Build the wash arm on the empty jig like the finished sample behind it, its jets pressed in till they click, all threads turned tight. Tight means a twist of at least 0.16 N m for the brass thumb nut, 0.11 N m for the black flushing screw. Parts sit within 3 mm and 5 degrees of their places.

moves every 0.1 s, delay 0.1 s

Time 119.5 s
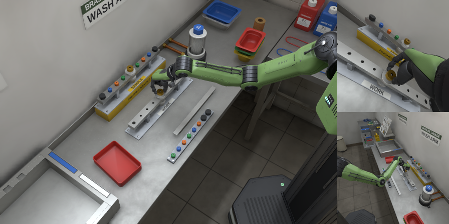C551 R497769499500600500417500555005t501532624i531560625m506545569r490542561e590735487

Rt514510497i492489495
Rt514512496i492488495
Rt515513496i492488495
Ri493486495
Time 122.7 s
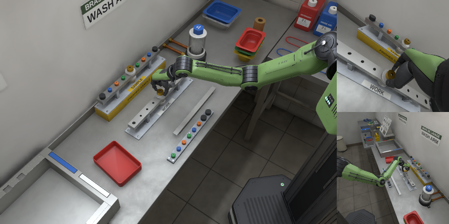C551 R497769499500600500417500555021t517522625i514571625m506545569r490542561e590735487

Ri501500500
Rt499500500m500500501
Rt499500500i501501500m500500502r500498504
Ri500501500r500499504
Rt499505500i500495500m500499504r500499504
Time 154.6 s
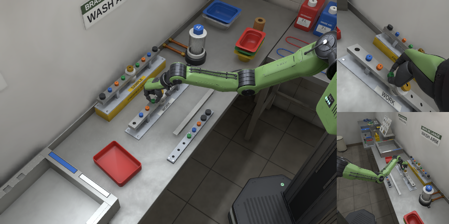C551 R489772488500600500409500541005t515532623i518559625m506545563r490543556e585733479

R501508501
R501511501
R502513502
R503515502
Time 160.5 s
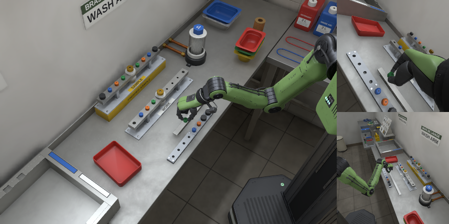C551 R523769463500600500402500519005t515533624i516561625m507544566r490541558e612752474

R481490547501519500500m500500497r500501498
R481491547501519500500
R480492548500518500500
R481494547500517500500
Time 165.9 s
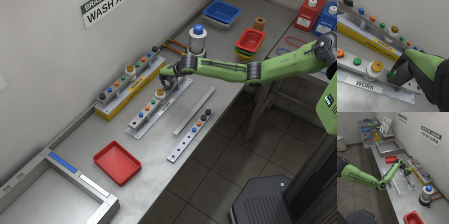C551 R504771509500600500427500568008t515531624i515563626m507545562r490543556e596736494

R523489474500496500500m500499507r500497506
R531497464500492499500m499499506r500498508
R535504459500489499500m499500506
R535509457500486500500m499500505r500500504
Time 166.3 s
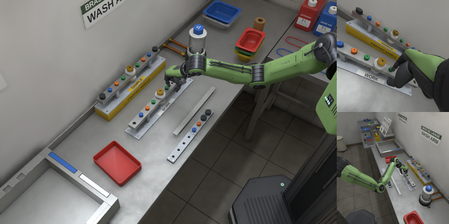C551 R513766499500600500424499565017t515525624i515569626m507544568r490540561e602741493

R535512457500484500500m500500505
R534513458499483499500m500499503
R532514460499483499500m500500502r500500501
R528515465500484499500
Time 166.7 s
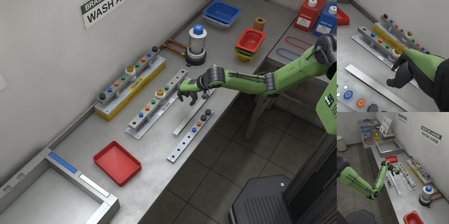C551 R528770482500600500411499546017t515524624i515570626m506544573r490540565e616749489

R524515470500486500500
R518517476499488500500
R513519482499491500500
R507518490500494499500
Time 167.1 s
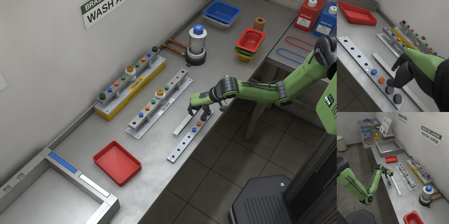C551 R538777469500600500403500526017t515524624i515570626m506544574r490540566e629754483

R503516496
R500513499500499500500
R500510499
hold
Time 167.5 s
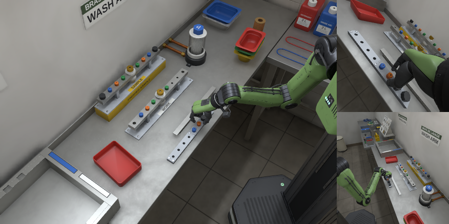C551 R540783467500600500402500520017t515524624i515570626m506544574r490540566e633755480

R500502500500500500500
R500500500
hold
Rt500504500i500495500
Rt500505500i500494500
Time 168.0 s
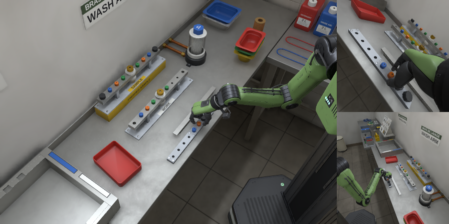C551 R540785467500600500402500520017t515524624i515570626m506544574r490540566e633755480

Ri500494500
Rt500504500i500494500
Rt499504500i500493500
Rt499504500i500493500
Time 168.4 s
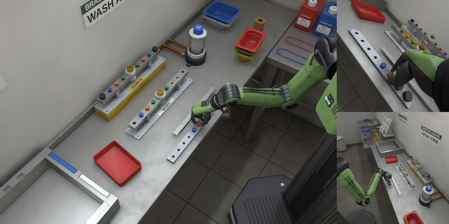C551 R540785467500600500402500520009t516529624i516563626m506544574r490540566e633755480

Rt500502499i500496498
Rt501508498i501491497m500500498r500500498
Rt502513496i503487495m500500497r500500497
Rt502515495i503486495
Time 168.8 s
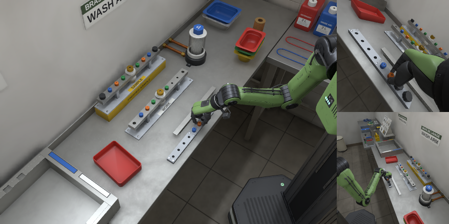C551 R540785467500600500402500520007t515530624i515560626m506544574r490540566e633755480

Rt502516495i503485495m500500497r500500497
Rt502515496m500500497r500500497
Rt502512497i501487496m500500497
Rt501508498i500491497m500500497r500500497
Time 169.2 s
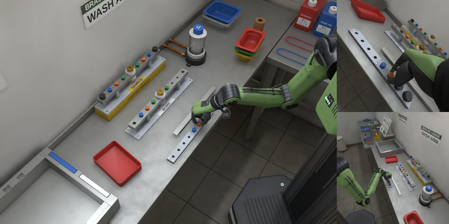C551 R540785467500600500402500520005t515531624i517560626m506544570r490540562e633755480

Rt501506499i500492498m500500497
Rm500500497r500501498
hold
Rt501507498i501493498r500502499
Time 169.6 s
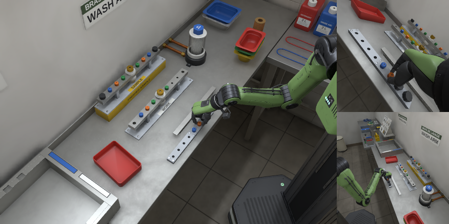C551 R540785467500600500402500520007t515530625i516560626m506544566r490541559e633755480

R500498499
R500491500500501500500
R499482502500503500500
R494477510500507500500
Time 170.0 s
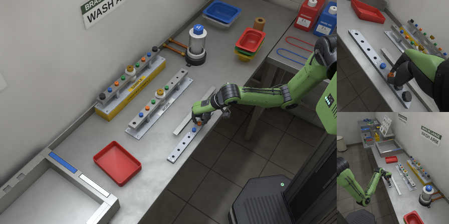C551 R540783467500600500402500520006t515531624i516560626m506544565r490542558e633755480

R487476520500511500500
R482480529500515500500
R480483535500518500500
R479485537500518500500
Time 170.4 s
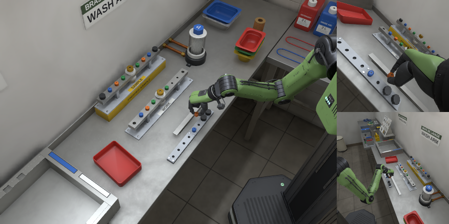C551 R535774474500600500406500535007t516530624i516560626m506544565r490542558e625752486

R479486538501518500500
R478487539500518500500
R477488541500518500500
R477489542500517500500
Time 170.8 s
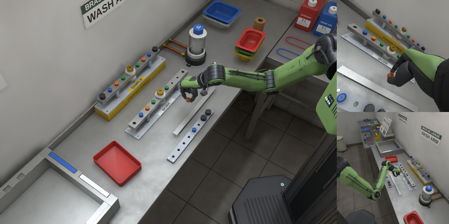C551 R526768490500600500420500559007t516530624i516560626m506544565r490542558e613746493

R477490542500516500500t501508498i501492497
R479492538500513500500t501509498i501490497m500500499
R482495534501510500500t501511497i501489496m500501498r500500499
R485499529501507501500t502513497i502488496
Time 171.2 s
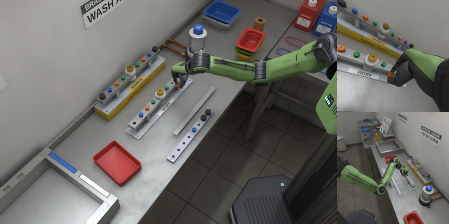C551 R516764507501600500436501577006t516530624i516560626m506544565r490542558e602738498

R488503524501505501500t501514496i502487495
R493507515t501515495i502486495m500500499r500501499
R497509507500500500500
R499507502
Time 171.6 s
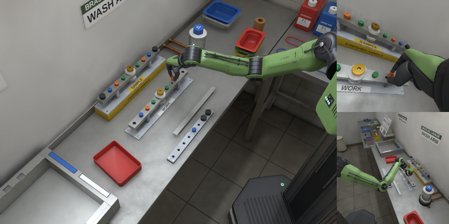C551 R511765517500600500442500581006t516531624i516560626m506545564r490543557e598734500

hold
R501500500t501514496
hold
hold
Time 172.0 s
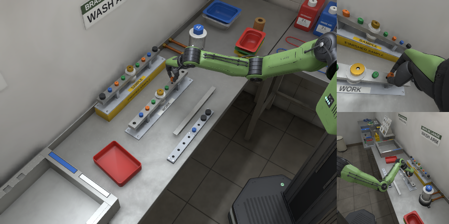C551 R510767518500600500442500581006t516531624i516560626m506545563r490543556e598734500

hold
R500502500
R499504500500499500500
R499505501
R499505501
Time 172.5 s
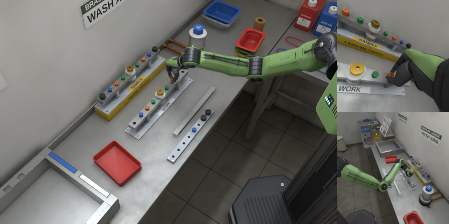C551 R510768518500600500441500581006t516531624i516559626m506545563r490543556e598735500

R500505500500499500500
R500505500
R500504500
R500504500
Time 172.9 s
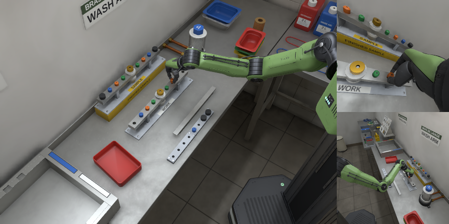C551 R510770518500600500440500580006t516531624i516559626m506545563r490543556e598735499

R500504500500499500500
R500504500
hold
hold
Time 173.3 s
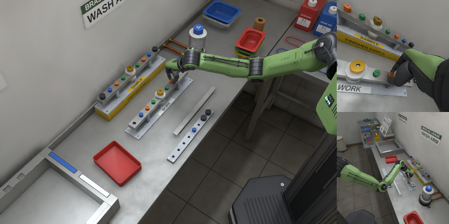C551 R510771518500600500440500580006t516531624i516559626m506545563r490543556e599735499

R500503500t500518494i503482493
R500504500t502529489i506472487m500500501r500499501
R501505500t503534484i507467482r500499500
R501506500t504534484i507466482m500500499
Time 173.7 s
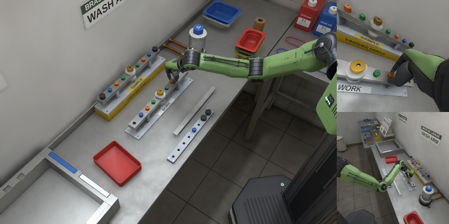C551 R510771518500600500440500580006t516531624i516559625m506545563r490543556e599735499

R502508501m500500499r500500499
R502511501
R503513501500499499500
R504515501
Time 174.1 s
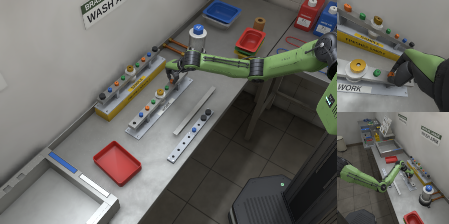C551 R510772518499600500439499580004t516533624i516559625m506545563r490543556e599736499

R505518502
R505520502
hold
hold
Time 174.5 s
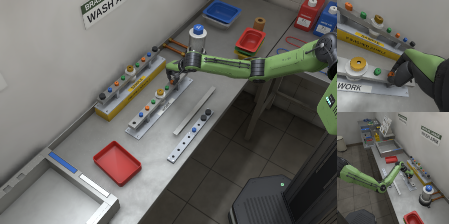C551 R510774518498600501438498579004t516533623i516560626m506545563r490543556e600736499

R502511502
R501506501
R500502501499501498500
R499498500
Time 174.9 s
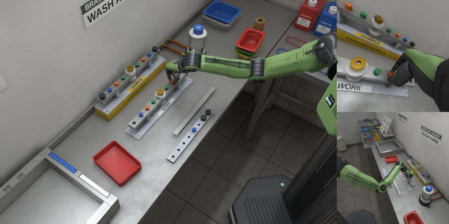C551 R510773518499600501439499579004t516533623i516560626m506545563r490543556e600736499

R499498500
hold
R500498500500500500500
hold
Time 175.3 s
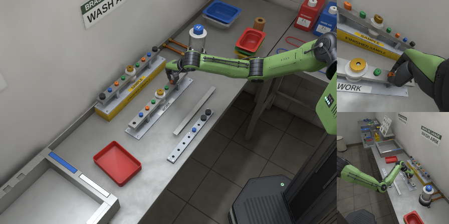C551 R510773519500600500439500579005t516533624i516560626m506545563r490543556e599736499

R500499500t502526490i505473488
Rt501509497i502490497
R500500500t500499500i500501500
Rt500498500i500502500
R500497499t500498500i499503500
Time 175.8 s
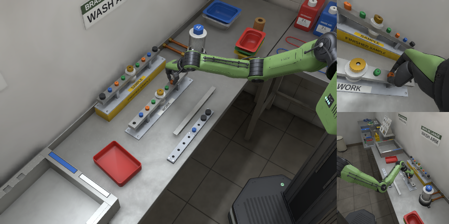C551 R510773519500600500439500579007t516531624i516560626m506545563r490543556e599736499

R500490499500501500500t500497500i499504500
R501484497500502500500t499493500i499508499m500498503r500498504
R506483485500499500500t500495500i500506499m500499504r500497506
R512487472500494500500t500497501i500504500m500499508r500498508
